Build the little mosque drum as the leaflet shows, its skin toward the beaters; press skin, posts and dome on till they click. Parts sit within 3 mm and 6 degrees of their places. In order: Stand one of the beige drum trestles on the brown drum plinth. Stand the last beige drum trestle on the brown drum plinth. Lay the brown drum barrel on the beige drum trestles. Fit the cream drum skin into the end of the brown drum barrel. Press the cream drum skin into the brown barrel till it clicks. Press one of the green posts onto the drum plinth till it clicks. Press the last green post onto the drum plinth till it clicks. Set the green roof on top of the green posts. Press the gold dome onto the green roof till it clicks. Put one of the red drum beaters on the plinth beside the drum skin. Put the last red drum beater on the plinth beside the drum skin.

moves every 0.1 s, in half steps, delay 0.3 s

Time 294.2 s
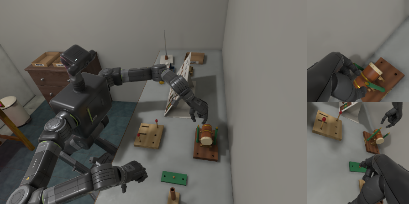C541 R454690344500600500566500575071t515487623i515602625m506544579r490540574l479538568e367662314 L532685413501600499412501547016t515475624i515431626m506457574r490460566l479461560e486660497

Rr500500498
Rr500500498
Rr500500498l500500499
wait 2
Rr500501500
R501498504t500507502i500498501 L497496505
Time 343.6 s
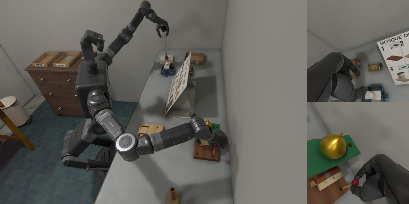C541 R549705389500600500596500528003t516534624i516559626m507545563r490542556l478542551e450665366 L498637582500600500402500480016t515475624i515431626m506457574r490460566l479461560e424641608

hold
hold
hold
R496496501
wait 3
R496500501502500499500
R496506499
R496510499
R496514501
R496514501
R498514501
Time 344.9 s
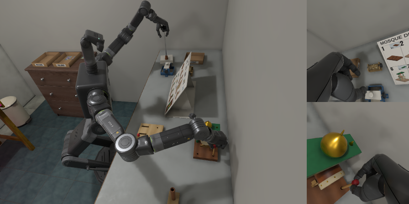C541 R549707389500600501596500528003t516534624i516559626m507545563r490542556l478542551e450665366 L498637582500600500402500480016t515475624i515431626m506457574r490460566l479461560e424641608

R498508501
hold
hold
hold
Rt501506498i500494498
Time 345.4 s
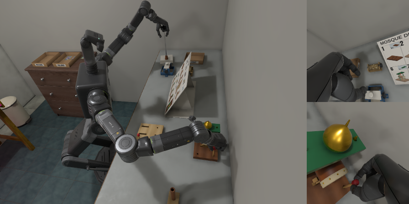C541 R549710389500600501596500528003t516534624i516559626m507545563r490542556l478542551e449666366 L498637582500600500402500480016t515475624i515431626m506457574r490460566l479461560e424641608

Rt500501500i500499500
Rt500499500i500501500
Rt500499500i500502500
Rt500498500i500502500
Rt500497500i500502500
Rt500494500i500506500m500499504r500500503l500499503
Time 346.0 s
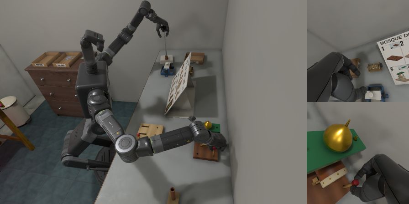C541 R549710389500600501596500528006t515532625i516561626m507545563r490542556l478542551e449666366 L498637582500600500402500480016t515475624i515431626m506457574r490460566l479461560e424641608

Rr500499504
Ri499504500m500499508r500497505l501498506
Rm500500505r500499505l500499503
Rm500501504r500500504
Rm500500502r500501503l500500502
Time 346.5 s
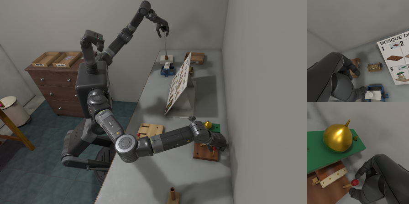C541 R549710389500600501596500528014t515526625i516567626m507544568r490541560l478540554e449666366 L498637582500600500402500480016t515475624i515431626m506457574r490460566l479461560e424641608

R499486502m499500502r500500502
R499470502m499500502r500500502
R498456501m500500502l501500502
R498454501
R498464501
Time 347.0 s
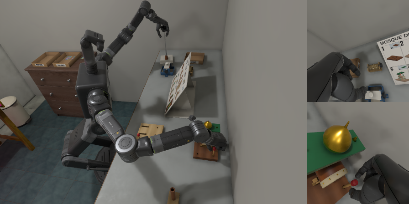C541 R549707389500600501596500529015t515526625i515567626m506544572r490540565l478540558e450666366 L498637582500600500402500480016t515475624i515431626m506457574r490460566l479461560e424641608

hold
hold
hold
R483486507500492500500t500499500i500501500
R466472512500482500500
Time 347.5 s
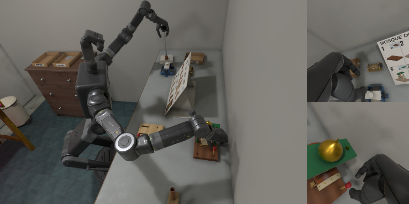C541 R549701389500600501596500528015t515526625i515567626m507544574r490541566l479539559e450664366 L498637582500600500402500480016t515475624i515431626m506457574r490460566l479461560e424641608

R449456517500474500500
R437448520500466500500
R431444522500462500500
R429444522502462499500
R430450524502462499500
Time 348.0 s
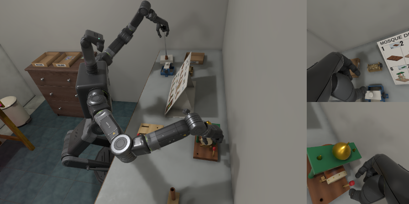C541 R540694392500600501589500545016t515525625i515568626m507544574r490541566l479539559e445663363 L498637582500600500402500480016t515475624i515431626m506457574r490460566l479461560e424641608

R430458524500460500500
R430466524501460502500
R428476523501460502500
R429486522501462502500
R429492522501462502500
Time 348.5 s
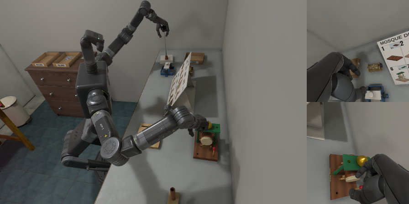C541 R522683397501600501569499573016t515525625i515568626m507544574r490541566l479539559e437661359 L498637582500600500402500480016t515475624i515431626m506457574r490460566l479461560e424641608

R428496525501460502500
R428496525500460500500
R428498525500462500500
R428498523501462502500
R429498522501460502500
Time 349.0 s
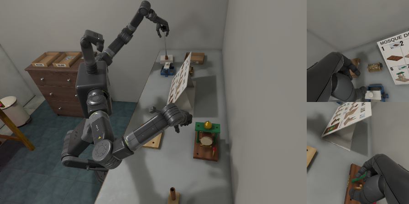C541 R504681403500600500540499592016t515525625i515568626m507544574r490541566l479539559e430660356 L498637582500600500402500480016t515475624i515431626m506457574r490460566l479461560e424641608

R429498522501460502500
R430498524500462500500
R430502524500462500500
R429508522501462502500
R429516522501462502500
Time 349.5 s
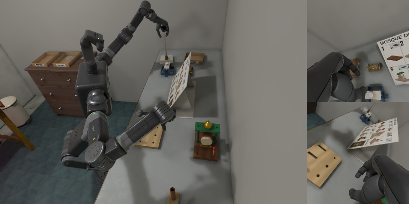C541 R486681409500600500506500600016t515525625i515568626m507544574r490541566l479539559e423660354 L498637582500600500402500480016t515475624i515431626m506457574r490460566l479461560e424641608

R429528522500462500500
R429536522500462500500e475502493
R429544522501462502500e477506494
R432550524501462502500
R432554524500462500500
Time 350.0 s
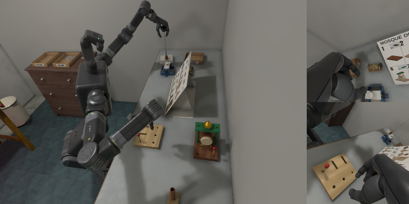C541 R468687415500600500471500596016t515525625i515568626m507544574r490541566l479539559e416659352 L498637582500600500402500480016t515475624i515431626m506457574r490460566l479461560e424641608

R435552521500464500500
R449540517502472499500
R464526512502480501500
R481512506
R492504502
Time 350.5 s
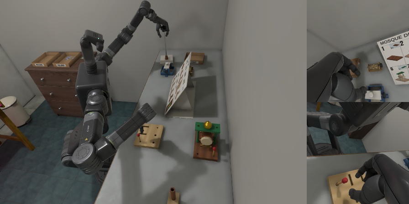C541 R451700420500600500442500582016t515525625i515568626m507544574r490541566l479539559e412659352 L497637582500600500402500480016t515475624i515431626m506457574r490460566l479461560e424641608

hold
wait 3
R500500500
R502500499
hold
hold
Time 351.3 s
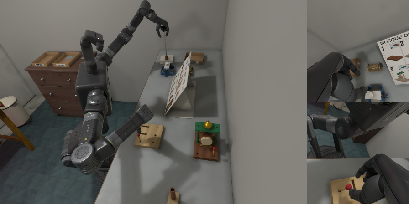C541 R449702421500600501439499579016t515525625i515568626m507544574r490541566l479539559e411659352 L497637582500600500402500480016t515475624i515431626m506457574r490460566l479461560e424641608

hold
R498516501499500496500
R500534500500498494500t500504500i500495500
R500540500503498495500t500506500i500493500
R500534500503500495500t500506500i500493500
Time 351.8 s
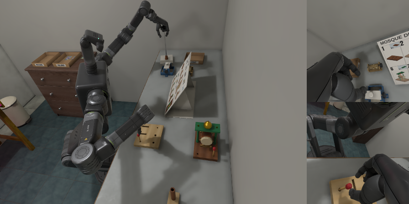C541 R449704421501600500439500579016t515525625i515568626m507544574r490541566l479539559e411659352 L498637582500600500402500480016t515475624i515431626m506457574r490460566l479461560e424641608

R498520501t500506500i501493500
R498506501501500498500t500505500i501493500
Rt500505500i501493500
Rt500504498i501494498
Rt501509497i502490496m500500498r500500498l500500498
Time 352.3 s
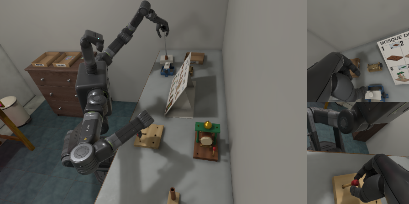C541 R450711421504600502439501579005t515532625i516559627m507544574r490541566l479539559e409658351 L497637582500600500402500480016t515475624i515431626m506457574r490460566l479461560e424641608

Rt501515495i502486494m500500497r500500497
Ri502487495m500500497l501500497
Rt501515495i502487495m500500497r500500497
Rm500500497r500500497l501500498
R501486502t502514496i502486495m500500497r500500497l500500498
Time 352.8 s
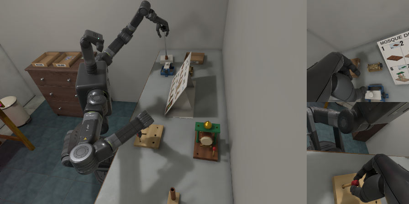C541 R450711421504600502439501579003t515533625i516557626m507544571r490541564l479540557e409658351 L498637582500600500402500480016t515475624i515431626m506457574r490460566l479461560e424641608

R501464502
R500444500m500500497r500500497l500500498
R502434499500504500500
R512446497500514500500m500500497r500501497l500501498
R525474493500526500500
